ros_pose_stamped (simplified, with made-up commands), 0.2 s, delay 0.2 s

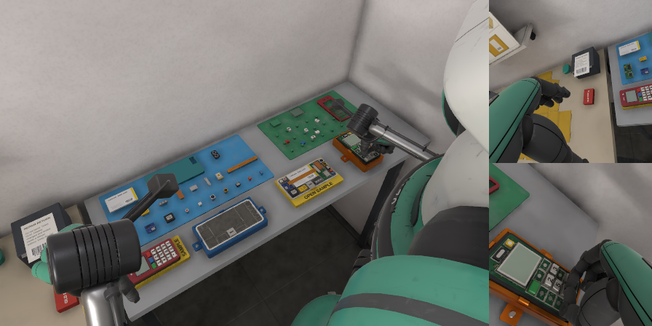R 220 -451 34, 0 0 -100, -41 -91 0, 0, tips 18 38 107, 19 52 108, 7 43 74, -10 41 66, -22 39 60. L 415 274 340, 0 0 -100, -100 0 0, 96, tips 15 12 123, 21 -106 124, 4 -106 125, -12 -107 122, -28 -104 102. Base. Camera 116 328 812, 39 -53 -75, -83 -56 -3
right_pose: {position: {x: 0.2200, y: -0.4505, z: 0.0340}, orientation: {x: -0.978, y: 0.208, z: 0.002, w: 0.001}}
right_gripper: {position: 0.0000}
right_thumb: {thumb_x: 0.0177, thumb_y: 0.0385, thumb_z: 0.1066}
right_index: {index_x: 0.0194, index_y: 0.0523, index_z: 0.1082}
right_middle: {middle_x: 0.0066, middle_y: 0.0432, middle_z: 0.0741}
right_ring: {ring_x: -0.0100, ring_y: 0.0406, ring_z: 0.0663}
right_little: {little_x: -0.0216, little_y: 0.0392, little_z: 0.0597}
left_pose: {position: {x: 0.4146, y: 0.2738, z: 0.3405}, orientation: {x: 0.707, y: -0.707, z: 0.000, w: 0.000}}
left_gripper: {position: 0.0960}
left_thumb: {thumb_x: 0.0151, thumb_y: 0.0120, thumb_z: 0.1231}
left_index: {index_x: 0.0211, index_y: -0.1057, index_z: 0.1242}
left_middle: {middle_x: 0.0040, middle_y: -0.1062, middle_z: 0.1253}
left_ring: {ring_x: -0.0125, ring_y: -0.1069, ring_z: 0.1215}
left_little: {little_x: -0.0281, little_y: -0.1044, little_z: 0.1022}
base: {forward: 0.0000, left: 0.0000, turn_left: 0.000}

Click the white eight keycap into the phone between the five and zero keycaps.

right_pose: {position: {x: 0.2203, y: -0.4506, z: 0.0315}, orientation: {x: -0.978, y: 0.208, z: 0.002, w: 0.001}}
right_thumb: {thumb_x: 0.0176, thumb_y: 0.0415, thumb_z: 0.1063}
right_index: {index_x: 0.0194, index_y: 0.0487, index_z: 0.1070}
right_middle: {middle_x: 0.0066, middle_y: 0.0433, middle_z: 0.0732}
right_ring: {ring_x: -0.0100, ring_y: 0.0406, ring_z: 0.0648}
right_little: {little_x: -0.0214, little_y: 0.0395, little_z: 0.0593}
left_pose: {position: {x: 0.4149, y: 0.2737, z: 0.3404}, orientation: {x: 0.707, y: -0.707, z: 0.000, w: 0.000}}
